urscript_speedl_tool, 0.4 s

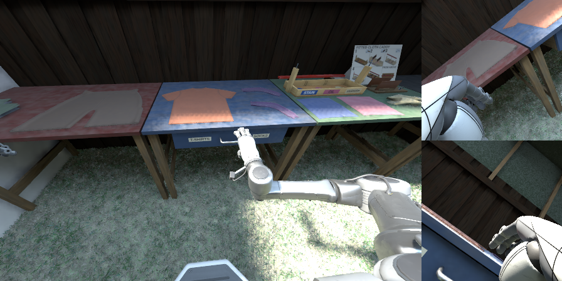R 129 460 486, -7 64 76, -6 -77 64, 87, tips 10 -1 134, 25 102 136, 6 103 135, -11 103 131. L -572 292 212, 0 100 0, 9 0 -100, 104, tips 9 10 133, 25 -112 135, 7 -113 135, -11 -113 131. Base. Head -5 42. Camera 1253, 0 67 74, 100 0 0

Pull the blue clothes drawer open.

speedl(in_tool([0.000, -0.001, 0.048, 0.00, 0.00, 0.00]), a=5) # right
rq_move(115) # right
set_thumb([0.005, 0.033, 0.000]) # right
set_index([0.000, -0.034, -0.001]) # right
set_middle([0.000, -0.035, 0.000]) # right
set_ring([0.000, -0.033, 0.000]) # right
speedl(in_tool([0.000, 0.000, 0.000, 0.00, 0.00, 0.00]), a=5) # left
rq_move(0) # left
set_thumb([0.000, 0.000, 0.000]) # left
set_index([0.000, 0.000, 0.000]) # left
set_middle([0.000, 0.000, 0.000]) # left
set_ring([0.000, 0.000, 0.000]) # left
set_base([0.000, 0.000, 0.000])
set_head([0.00, 0.00])
